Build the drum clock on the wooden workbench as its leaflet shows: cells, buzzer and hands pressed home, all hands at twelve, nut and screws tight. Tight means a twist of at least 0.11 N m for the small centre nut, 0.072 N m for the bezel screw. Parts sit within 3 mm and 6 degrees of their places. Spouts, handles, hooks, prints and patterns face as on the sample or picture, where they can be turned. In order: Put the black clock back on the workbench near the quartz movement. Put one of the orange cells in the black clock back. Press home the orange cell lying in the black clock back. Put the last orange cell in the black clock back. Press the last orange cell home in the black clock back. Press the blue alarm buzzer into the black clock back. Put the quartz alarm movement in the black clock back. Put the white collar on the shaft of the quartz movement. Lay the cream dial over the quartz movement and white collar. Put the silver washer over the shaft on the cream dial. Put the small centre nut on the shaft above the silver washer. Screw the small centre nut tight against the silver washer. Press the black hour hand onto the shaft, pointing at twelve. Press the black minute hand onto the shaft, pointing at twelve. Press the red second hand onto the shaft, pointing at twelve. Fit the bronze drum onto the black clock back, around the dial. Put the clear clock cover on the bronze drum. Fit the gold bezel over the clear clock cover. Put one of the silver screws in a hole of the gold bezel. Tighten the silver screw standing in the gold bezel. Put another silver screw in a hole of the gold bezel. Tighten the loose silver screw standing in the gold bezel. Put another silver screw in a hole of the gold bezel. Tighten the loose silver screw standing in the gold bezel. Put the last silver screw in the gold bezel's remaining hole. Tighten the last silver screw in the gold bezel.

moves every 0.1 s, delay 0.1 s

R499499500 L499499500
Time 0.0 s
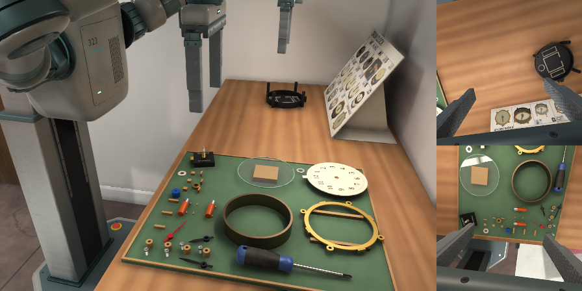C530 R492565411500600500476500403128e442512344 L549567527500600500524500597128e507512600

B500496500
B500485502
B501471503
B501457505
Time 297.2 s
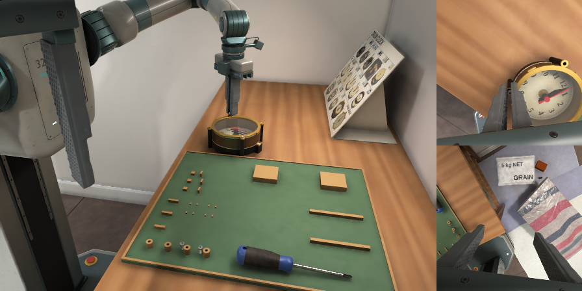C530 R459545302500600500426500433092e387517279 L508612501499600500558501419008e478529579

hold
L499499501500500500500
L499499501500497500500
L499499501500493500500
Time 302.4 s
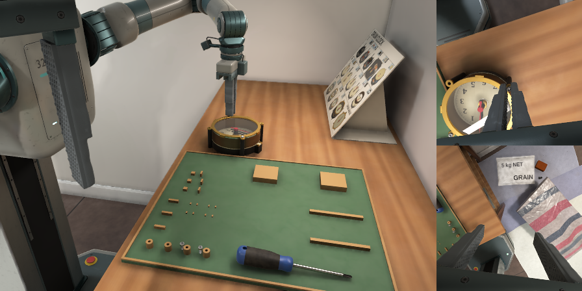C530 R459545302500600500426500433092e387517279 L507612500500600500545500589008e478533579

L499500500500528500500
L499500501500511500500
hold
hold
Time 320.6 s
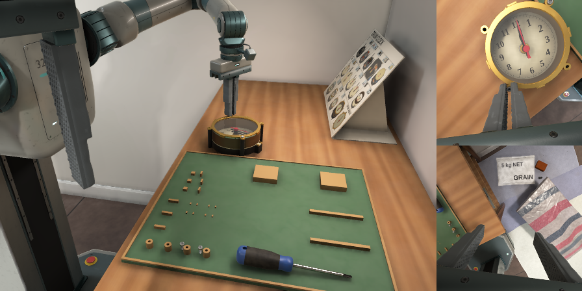C530 R459546302500600500426500433092e387517279 L507612500499600500420500440007e478531578

L499500500499571500500e500502501
L499500500499571500500
L499500500499571500500
L499500500499571500500e501503499
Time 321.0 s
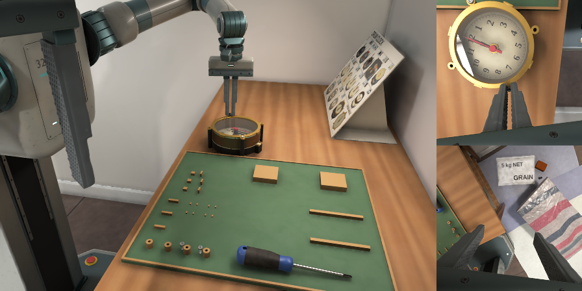C530 R459545302500600500426500433092e387517279 L507612500500600500401500515007e478532579

L499500500499571500500
L499500500499571500500
L499500500500571500500e502503499
L499500500500572500500
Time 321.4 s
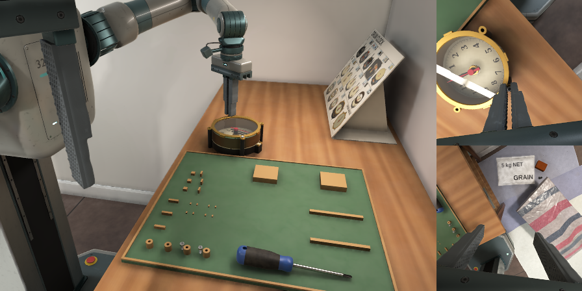C530 R459545302500600500426500433092e387517279 L507612500500600500442500581007e478533579

L499500500500572500500e502499498
L499500500499571500500
L499500500499571500500
L499500500499567500500e501502499
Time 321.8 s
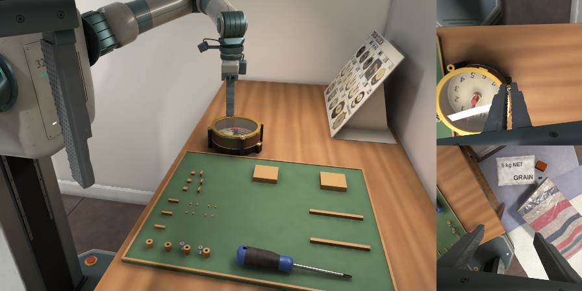C530 R459545302500600500426500433092e387517279 L507612500500600500519500598007e478533579

L499500500500549500500
hold
L499500500500511500500
hold
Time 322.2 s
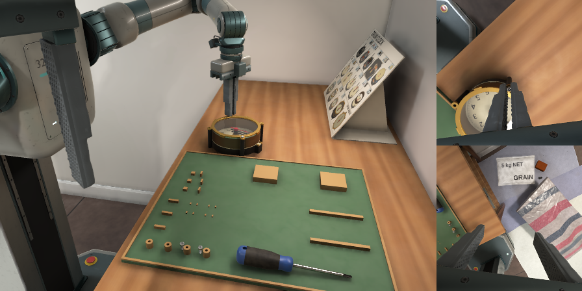C530 R459545302500600500426500433092e387517279 L507612500500600500571500570007e478534579

hold
hold
hold
L499500500500478500510
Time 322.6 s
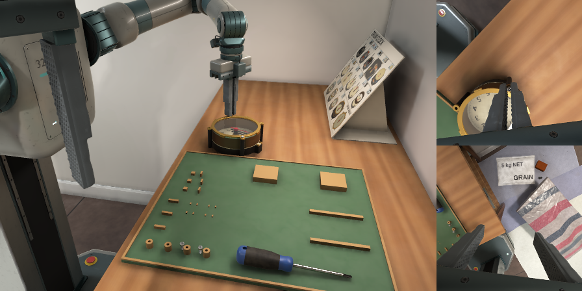C530 R459545302500600500426500433092e387517279 L507612500500600500573500568007e478534579

L499500500500456500506
L499500500500439500500e500497500
L499500501500433500500
L499499501500431500500
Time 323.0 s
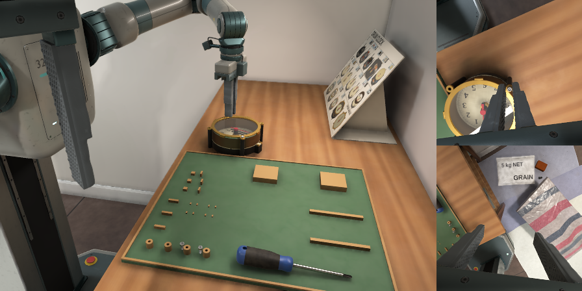C530 R459546302500600500426500433092e387517279 L507613500499600500535500594013e478534579

L499499501500430500500e500497499
L499499501500430500500
L500499500500430500500
L499499500500430500500e501497498
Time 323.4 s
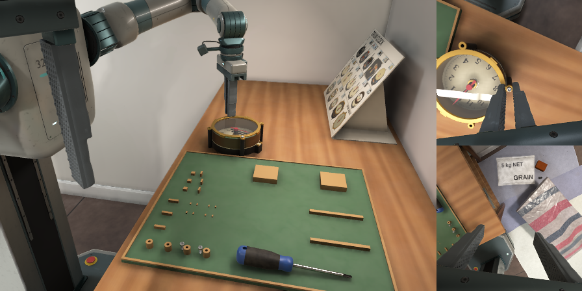C530 R459545302500600500426500433092e387517279 L507612500500600500459500591013e478533579

L499499500500430500500
L499499501501431500500
L499499501501431500500e501496499
L500500501500430500500
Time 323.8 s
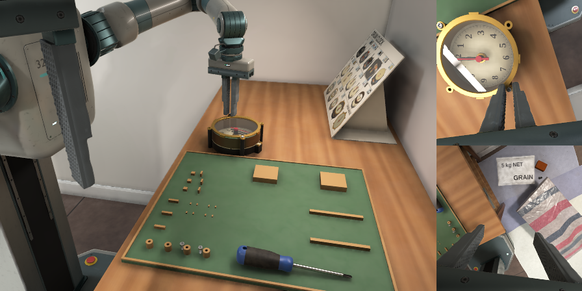C530 R459545302500600500426500433092e387517279 L507612500500600500406500535013e478532579

L500500500500430500500
L499499500500430500500e501496498
L499499500500430500500
L499499501500430500500
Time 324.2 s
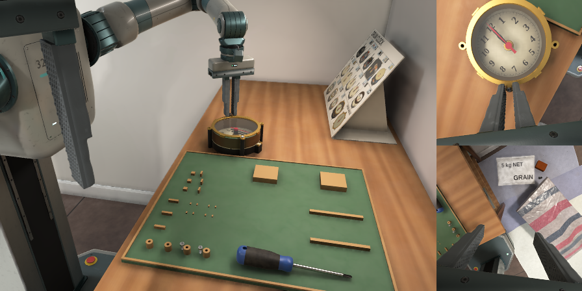C530 R459545302500600500426500433092e387517279 L507612500499600500409499458013e478532579

L499500501500430500500e500497499
L499500501500431500500
L499499500501431500500
L499499500501431500500e502495497
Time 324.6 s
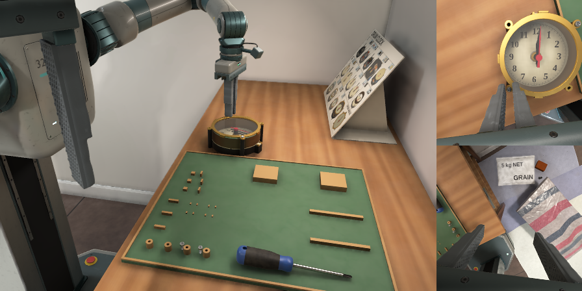C530 R459545302500600500426500433092e387517279 L507613500499600499465499406013e478531579

L499499500501430500500
L499499501500430500500
L499499501500430500500e500497499
L499499501500430500500
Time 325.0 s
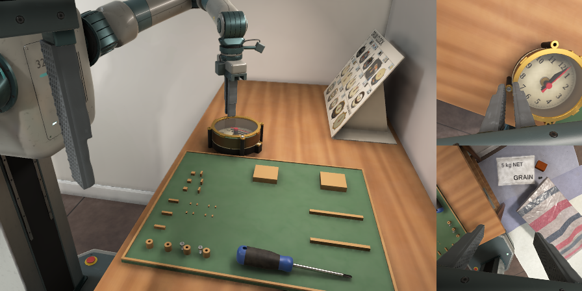C530 R459546302500600500426500433092e387517279 L507612500499600500542500409013e478530578

L499499501501434500500
L499499500501452500500e502497498
L500499500500473500500
hold
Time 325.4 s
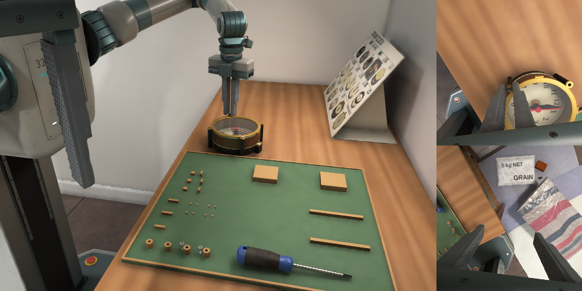C530 R459545302500600500426500433092e387517279 L507612500500600500589500454013e478529578

hold
hold
hold
L499500500500522500487
L499500500500543500500e502500498
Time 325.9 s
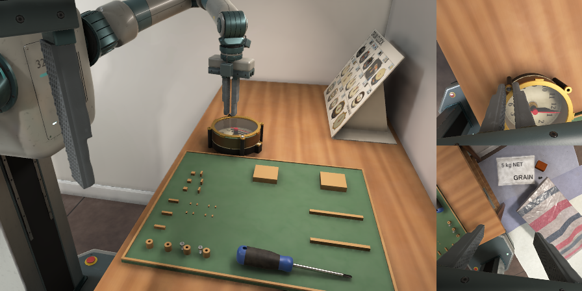C530 R459545302500600500426500433092e387517279 L507612500500600500591500459013e478529578

L499500501500559500500
L499500501500565500500
L499500500499567500500e501502500
L499500500499568500500
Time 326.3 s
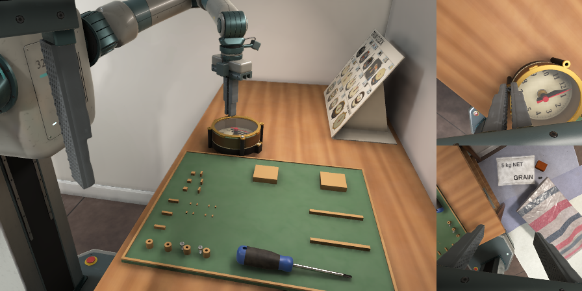C530 R459546302500600500426500433092e387517279 L507612500499600500557500418007e478529578

L499500500499568500500
L499500500499568500500e501502500
L499500500499568500500
L499500500499568500500
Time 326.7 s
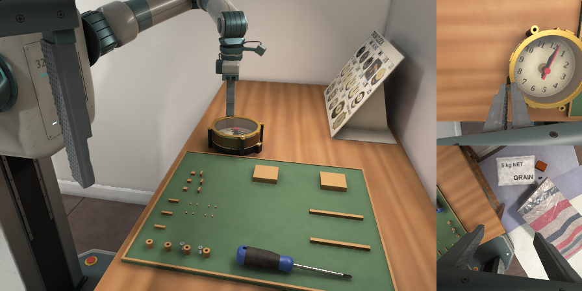C530 R459545302500600500426500433092e387517279 L507612500499600500484500401007e478530578

L499500500499568500500e501504500
L499500500499568500500
L499500500499568500500e501502499
L499500500499568500500
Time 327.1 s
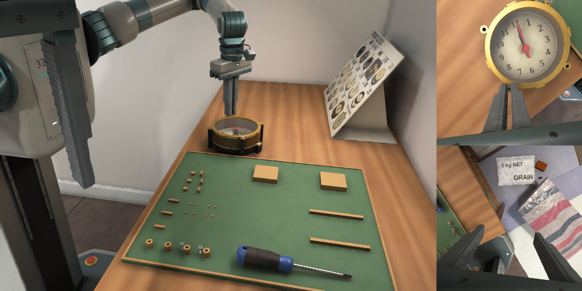C530 R459545302500600500426500433092e387517279 L507612500499600500420500440007e478531578

L499500500499568500500
L499500500499568500500e500502500
L499500500499568500500
L499500500499568500500
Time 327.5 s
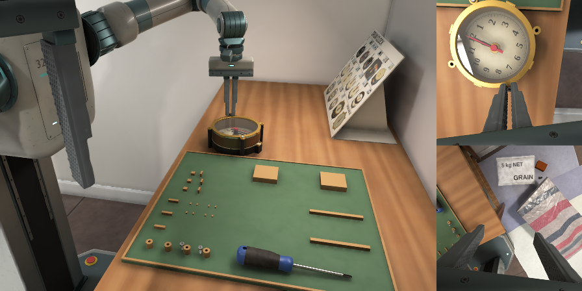C530 R459545302500600500426500433092e387517279 L507612500500600500401500512007e478532579

L499500500499568500500e501502499
L499500500499568500500
L499500500500568500500
L498500500500568500500e502501498
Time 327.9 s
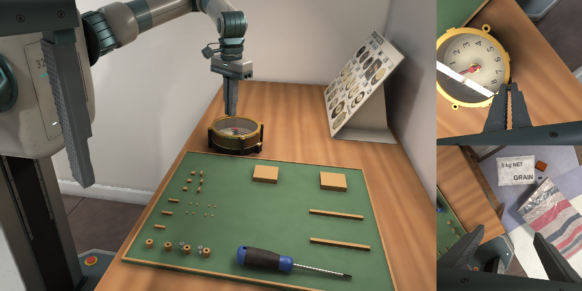C530 R459545302500600500426500433092e387517279 L507612500500600500437500578007e478532579

L498500500500568500500
L498500500500568500500
L498500500500568500500e501501500
L499500500500565500500
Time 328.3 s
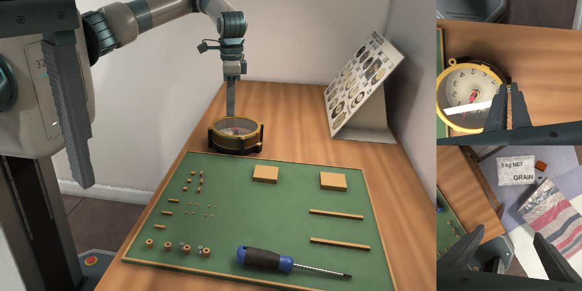C530 R459546302500600500426500433092e387517279 L507612500500600500508500600008e478533579

L499500500500547501500
L499500500500527501500
hold
hold
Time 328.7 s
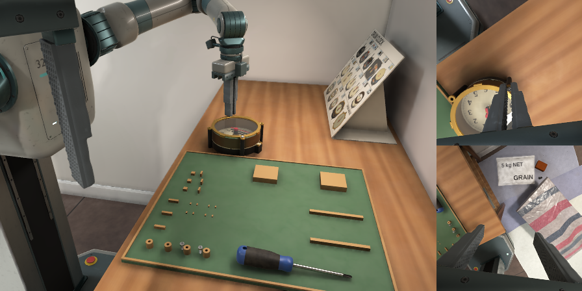C530 R459545302500600500426500433092e387517279 L507612500499600500561500579007e479534579

hold
hold
L499500500499500500510
L499500500499500500506
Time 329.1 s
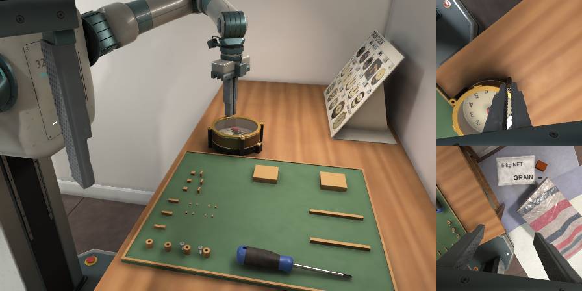C530 R459545302500600500426500433092e387517279 L507612500499600501564500577007e479534579

hold
hold
L499496501
L499492501
L498485495500493499500
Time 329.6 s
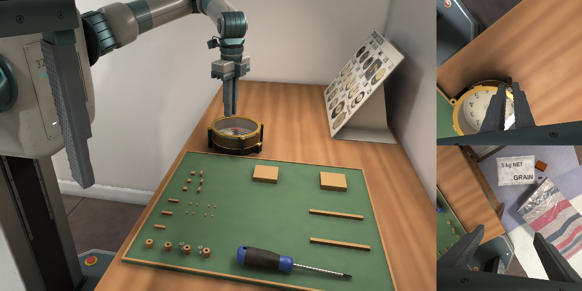C530 R459545302500600500426500433092e387517279 L507613500499600500564501577013e478534579

L497476486500484499500
L493474469500472498500
L489478452499462498500e529471463
L486486437499456498500
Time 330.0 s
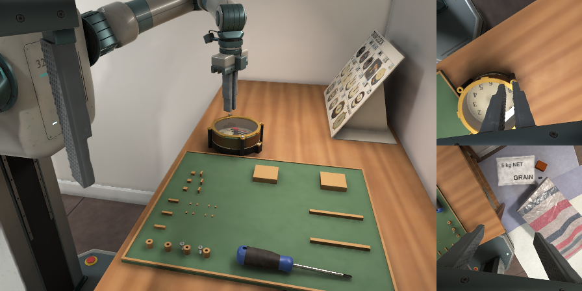C530 R459545302500600500426500433092e387517279 L506606496500600500552500586013e480530577

L484492430499453497500
L483496427499451497500e544469425
L482498427500451497500
L482499427500450497500
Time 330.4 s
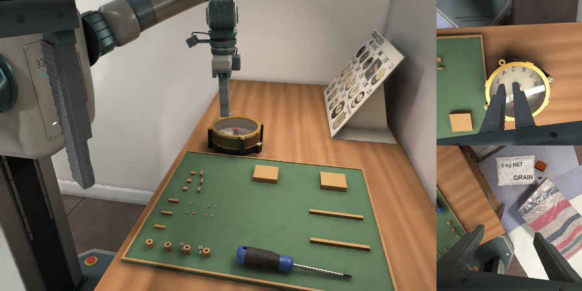C530 R459546302500600500426500433092e387517279 L502603474504600500504499600013e494520558

L482500426500451497500e531475408
L483500426500450497500e524477405
L483500427501451497500e516478404
L483499427501450498500e509482405
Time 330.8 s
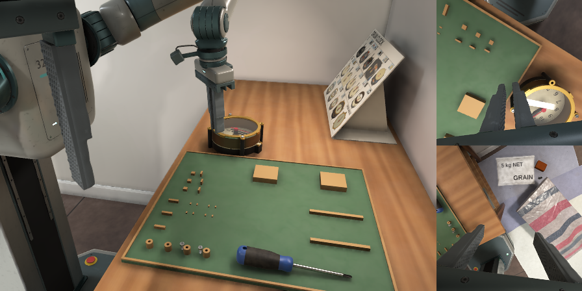C530 R459546302500600500426500433092e387517279 L497603450506600505450499587013e505511528

L482499427501451498500e502486407
L483499427501451498500e496489410
L483499427502451498500e491493413
L483499427502451499500e487496417
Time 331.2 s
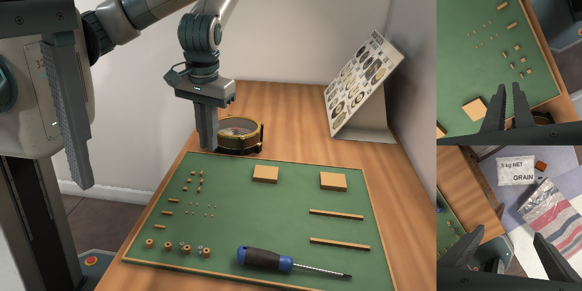C530 R459546302500600500426500433092e387517279 L492603426504599510412499547013e507505496

L483499427502451499500
L483499427502451499500
L483500428502451500500
L483505429502451500500
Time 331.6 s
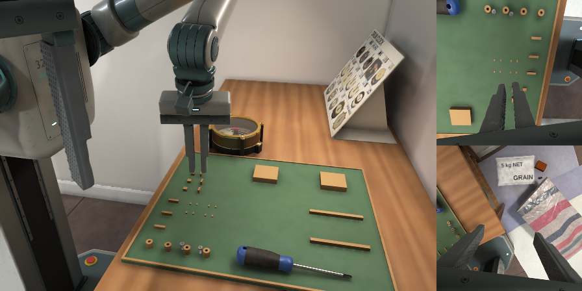C530 R459546302500600500426500433092e387517280 L487603402498599515400499494013e502504470

L484513432502452501500
L486524443502455501500
L490534458501459501500
L494537475501468500500e494524473
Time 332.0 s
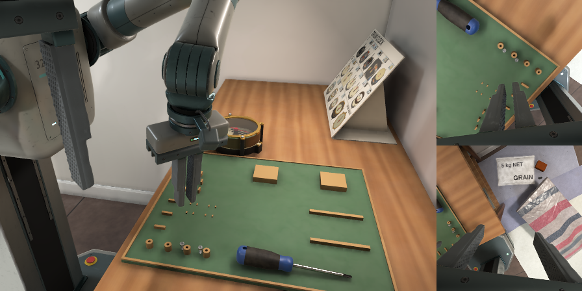C530 R459546302500600500426500433092e387517280 L481606379489598515418500443013e495509449

L497532488500481500500e498519484
L499521496
hold
hold
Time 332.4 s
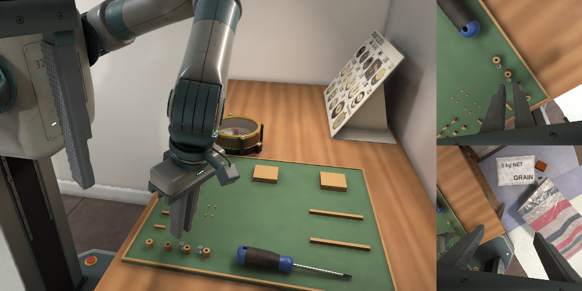C530 R459546302500600500426500433092e387517280 L480617372485598513437500423013e494516442

hold
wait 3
L500499502
hold
hold
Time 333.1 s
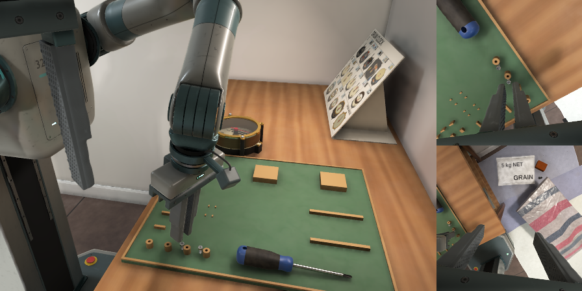C530 R459546302500600500426500433092e387517280 L480618372485598512437500422013e494516442

L499502503500500500503
L498505503
L497509504
L497511503
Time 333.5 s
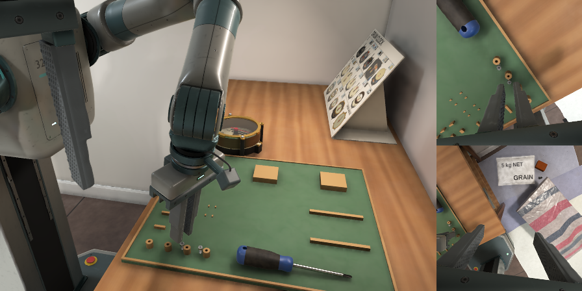C530 R459546302500600500426500433092e387517280 L480619373485598512437500422016e494516442

L497511503
L497509502e504512500
L498507502e506514502
L498505502499500500500e507514503
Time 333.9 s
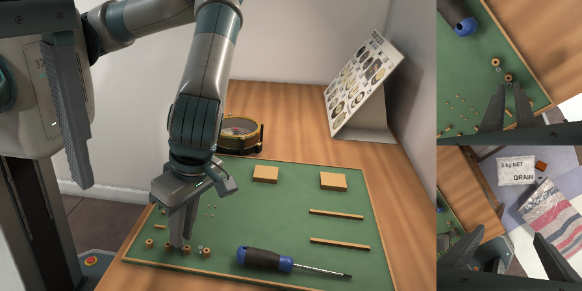C530 R459546302500600500426500433092e387517280 L479623373485598512437500422016e495518441

Le505511502
hold
L499500501
hold
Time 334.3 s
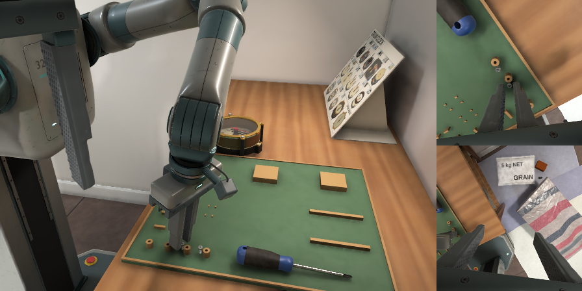C530 R459546302500600500426500433092e387517280 L479624373485598512437499422016e497522443

hold
hold
L499499500500500500484
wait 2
L499498500
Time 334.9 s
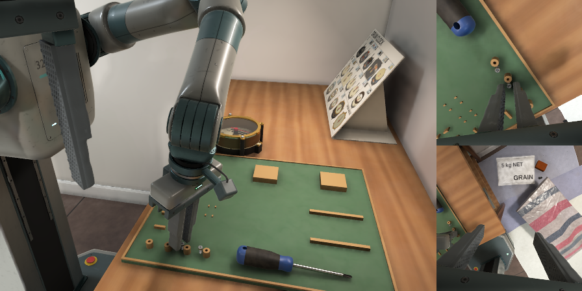C530 R459546302500600500426500433092e387517280 L479624373485598512437499422016e497522443

L499494501
L499487501
L499472502500498499500
L500458503500496499500
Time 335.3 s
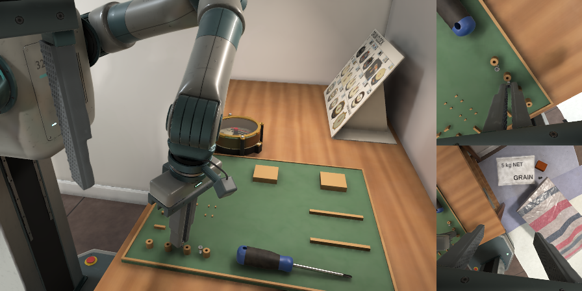C530 R459546302500600500426500433092e387517280 L479622373485598512437499422008e497521443

L504449511500491500500
L509447521500485501500
L517457539500481501500
L523469554500478501500
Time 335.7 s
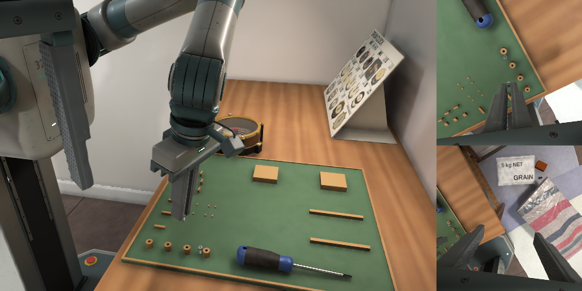C530 R459546302500600500426500433092e387517280 L481607377484598510446500416008e496512448

L527483565500477500500
L529492570501476500500
L529497571501476500500e512484569
L530499572501475500500e508486570
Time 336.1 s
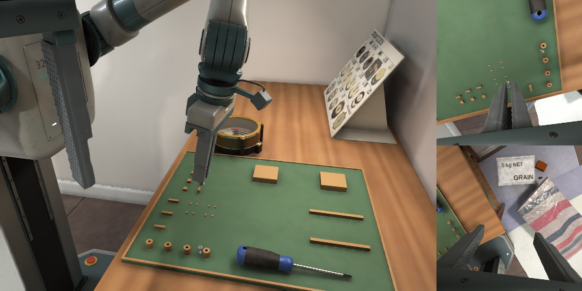C530 R459546302500600500426500433092e387517280 L490601397482598505470499405008e501503470

L530500572501476500500e505489571
L531500572500476500500e502492571
L530500572500476501500e499495571
L531499572500476500500
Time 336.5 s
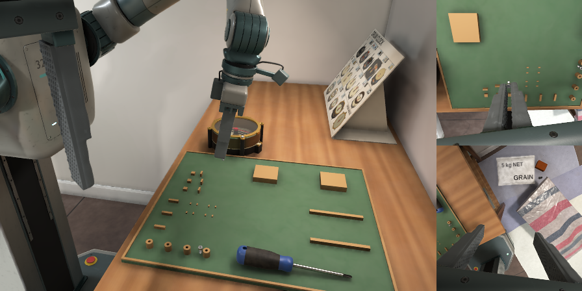C530 R459546302500600500426500433092e387517279 L500601420481598500497499400008e503498494

L530499572501476500500e494504572
L530499572501476500500e494513575
L530500572501476500500e494525578
L531500572501476500500e491530577
